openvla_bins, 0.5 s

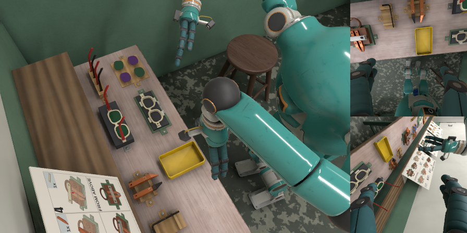R 19 -188 884, -20 97 -17, 15 -14 -98, 126, tips 0 -75 146, 12 74 147, -12 74 147. L 86 81 759, 0 52 86, -31 -82 49, 126, tips 0 75 145, 12 -74 147, -12 -74 147. Base. Camera 934, 0 -52 -86

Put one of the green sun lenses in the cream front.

50 96 179 112 184 211 255 128 128 128 128 128 128 128 128 128 128 128 128 128 128 128 255 128 128 128 128 128 128 128 128 128 128 128 128
